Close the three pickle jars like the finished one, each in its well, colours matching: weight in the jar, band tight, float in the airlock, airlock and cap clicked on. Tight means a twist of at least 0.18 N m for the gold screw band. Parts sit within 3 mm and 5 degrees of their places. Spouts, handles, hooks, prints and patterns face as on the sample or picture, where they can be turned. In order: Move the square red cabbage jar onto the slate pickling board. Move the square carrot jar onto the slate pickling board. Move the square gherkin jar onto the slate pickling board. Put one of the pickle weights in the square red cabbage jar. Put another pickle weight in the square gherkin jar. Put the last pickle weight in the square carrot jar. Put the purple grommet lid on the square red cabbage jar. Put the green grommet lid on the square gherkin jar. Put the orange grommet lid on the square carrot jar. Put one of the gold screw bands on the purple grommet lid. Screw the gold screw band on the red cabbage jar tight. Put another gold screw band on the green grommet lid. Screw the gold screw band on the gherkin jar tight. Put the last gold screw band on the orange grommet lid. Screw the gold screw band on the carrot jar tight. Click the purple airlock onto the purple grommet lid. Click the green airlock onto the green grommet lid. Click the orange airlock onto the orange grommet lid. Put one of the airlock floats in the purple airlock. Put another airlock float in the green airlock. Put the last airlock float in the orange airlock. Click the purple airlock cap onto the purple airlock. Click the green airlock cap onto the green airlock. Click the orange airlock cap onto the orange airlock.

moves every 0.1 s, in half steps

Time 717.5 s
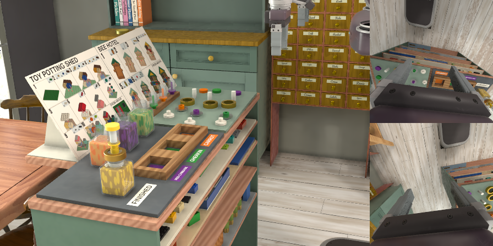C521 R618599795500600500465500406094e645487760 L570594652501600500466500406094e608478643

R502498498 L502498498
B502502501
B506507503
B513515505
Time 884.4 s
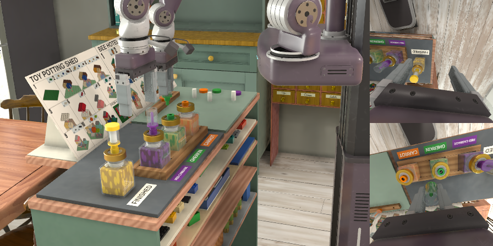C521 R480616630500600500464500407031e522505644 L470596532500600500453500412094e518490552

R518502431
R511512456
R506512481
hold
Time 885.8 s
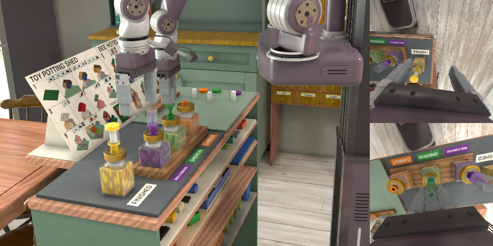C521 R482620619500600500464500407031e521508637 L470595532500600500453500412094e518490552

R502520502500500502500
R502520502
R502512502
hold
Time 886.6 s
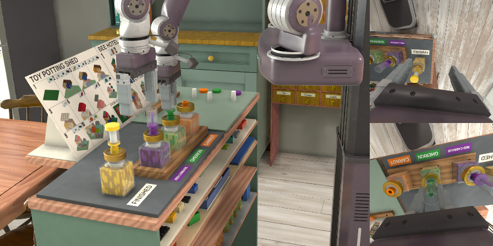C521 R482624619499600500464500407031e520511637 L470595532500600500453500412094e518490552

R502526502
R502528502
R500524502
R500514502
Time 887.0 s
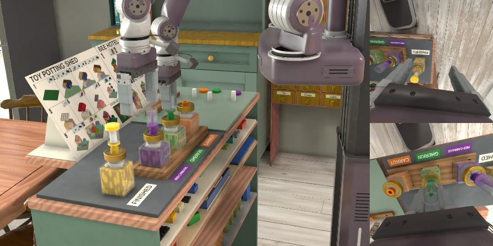C521 R482624620500600500464500407031e520512637 L471595533500600500453500412094e518491552

R500502502
R500492502
R502486502
R502484502
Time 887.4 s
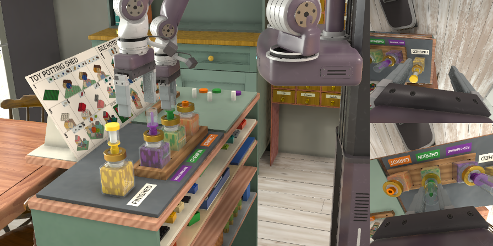C521 R482624619500600500464500407031e520511637 L469596532500600500453500412094e518491552

hold
hold
hold
hold
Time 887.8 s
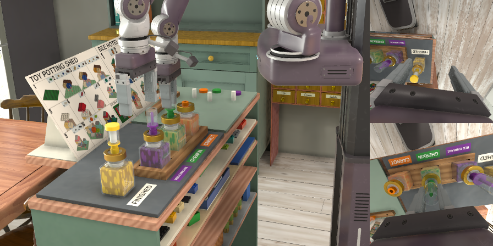C521 R482623620500600500464500407031e521510637 L470595532500600500453500412094e518490552

R500506502
R498514502500500500523
R500510502
hold
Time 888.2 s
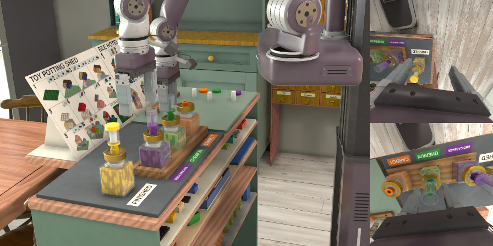C521 R481625619500600500464500407054e520512637 L470595532500600500453500412094e518490552

hold
R502492504
R502456502
R501420508
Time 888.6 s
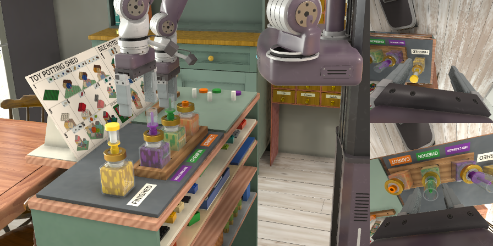C521 R481619620500600500464500407054e521509637 L470596532500600500453500412094e518490552

R499426538
R497454575
R492484602
R490504612
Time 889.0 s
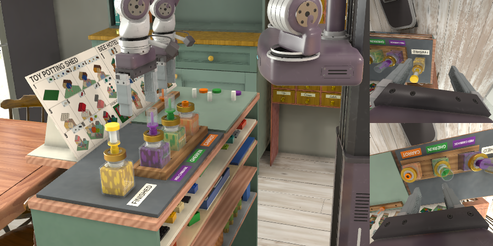C521 R480611635500600499464499407054e524501646 L470595532500600500453500412094e518490552

R492518612
R491522610
R493524610
R491526610
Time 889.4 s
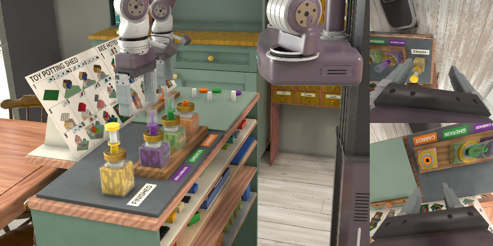C521 R478616658500600499464499407054e520503659 L470596532500600500453500412094e518490552

R492528612
R492528614
R492526612
R492526612
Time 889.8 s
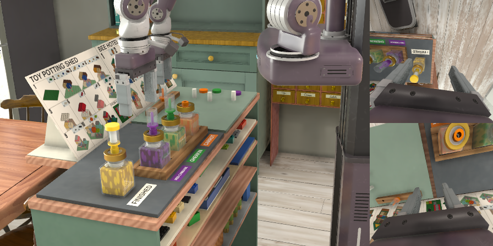C521 R476621678500600499464499407054e517508672 L470595532500600500453500412094e518490552

R491526610
R491526610
R491526610
R491528610
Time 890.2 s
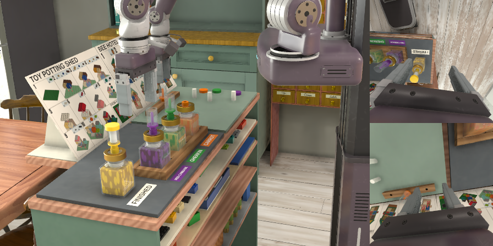C521 R474627703500600499464500407054e515515686 L470595533500600500453500412094e518490552

R492528612
R491528610
R491528608
R492528600
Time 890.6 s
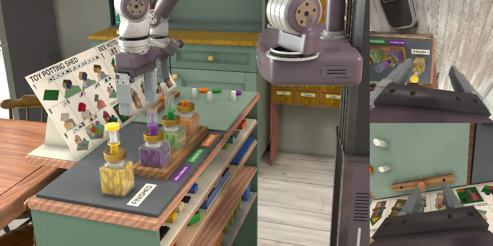C521 R472633723500600499464500407054e515526699 L470595533500600500453500412094e518490552

R493530575
R496530549
R499518524
hold
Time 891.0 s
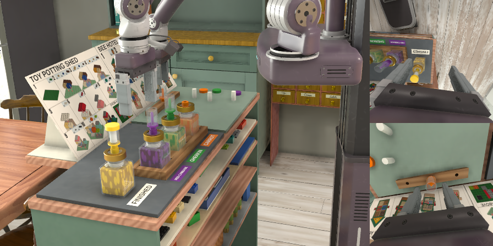C521 R471638734500600500464500407054e515535705 L470595533500600500453500412094e518490552

hold
hold
hold
R502500500
hold
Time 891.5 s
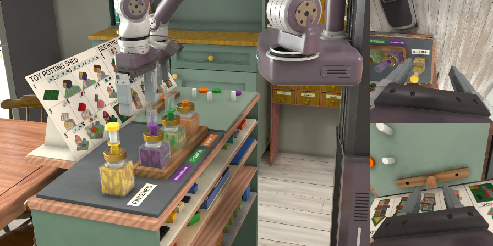C521 R471638734500600500464500407054e515535705 L470595533500600500453500412094e518490552

R502500498
hold
hold
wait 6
R502496500
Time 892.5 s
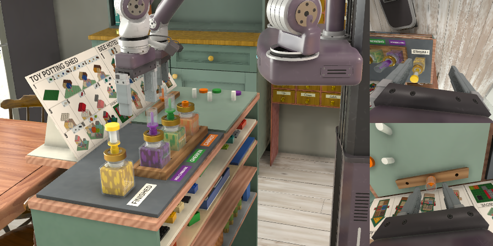C521 R471639734500600500464500407054e515536705 L470595533500600500453500412094e518490552

hold
hold
hold
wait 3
R502526500
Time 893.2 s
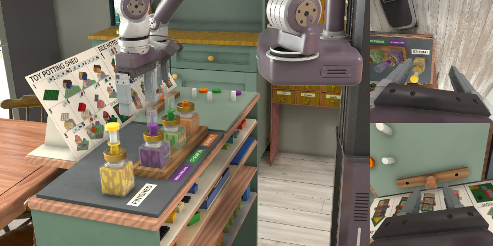C521 R471638734500600500464500407054e515535705 L470595533500600500453500412094e518490552

R504550500
R504560500
R502550500500500502500
R502532500
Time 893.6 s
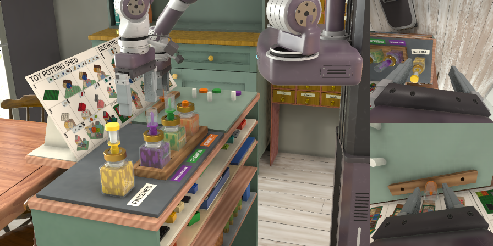C521 R471650734500600500464500407054e514545706 L470595533500600500453500412094e518490552

R502512500
hold
hold
R502498500500500500465
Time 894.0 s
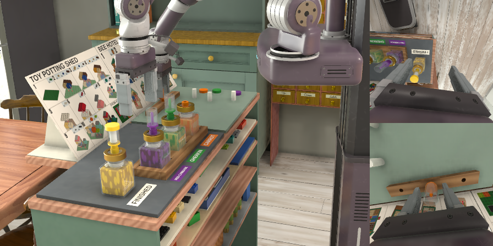C521 R471651734500600500464500407049e514546706 L470595533500600500453500412094e518490552

R502498500
hold
hold
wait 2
R502478498
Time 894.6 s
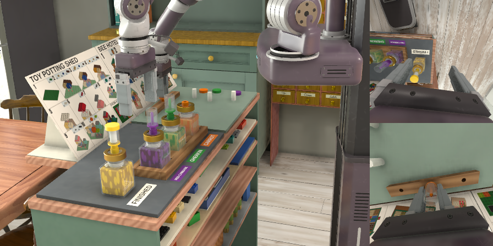C521 R471651734500600500464500407031e514547706 L470595533500600500453500412094e518490552

R503458494
R512444466
R520442435
R527446410
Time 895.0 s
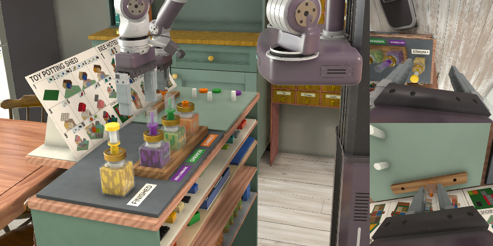C521 R473642728499600501464500407031e514534702 L470595533500600500453500412094e518490552

R528454400
R530460398
R530460400
R530460400
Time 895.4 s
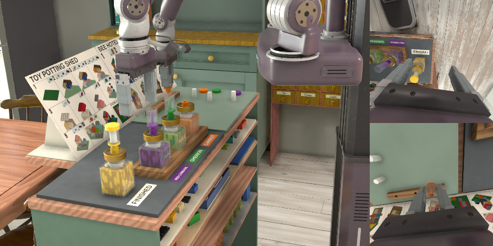C521 R478633707499600501464501407031e516519690 L470595533500600500453500412094e518490552

R532460397
R532460397
R530460398
R530460398
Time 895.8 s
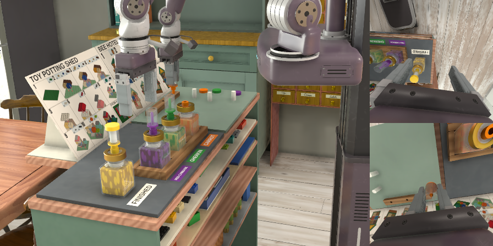C521 R484625686499600501464500407031e519508677 L470595533500600500453500412094e518490552

R530462400
R532464397
R530466398
R530474400
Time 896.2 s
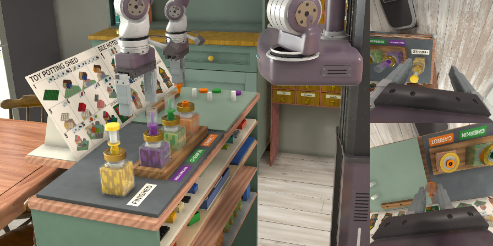C521 R489617665499600501464500407031e525500664 L470595532500600500453500412094e518490552

R529484406
R523500429
R514514454
R507514479
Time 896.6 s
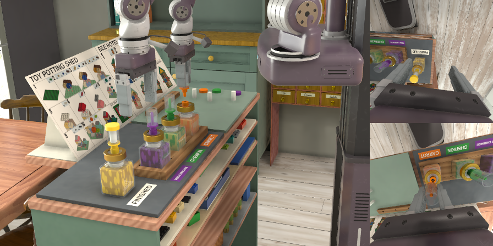C521 R493616650500600500464500407031e527499655 L470596532500600500453500412094e518490552

hold
hold
hold
hold
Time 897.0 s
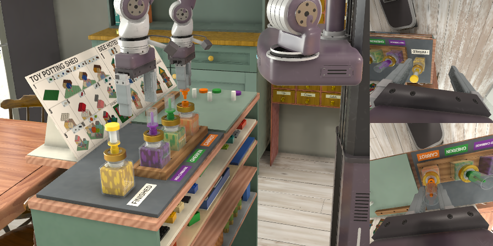C521 R493618649500600500464500407031e527499654 L470596532500600500453500412094e518490552

hold
hold
hold
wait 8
R502506504
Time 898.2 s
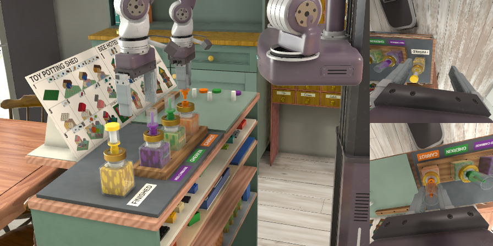C521 R493618649500600500464500407031e527499654 L470596532500600500453500412094e518490552

R500512504
R500518504
R500520504
R502522502
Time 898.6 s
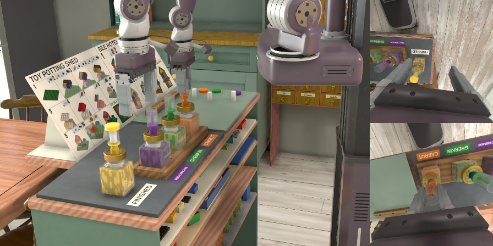C521 R493622649500600500464500407031e524502654 L470596532500600500453500412094e518490552

R502520502
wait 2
R502502502
hold
R502506502
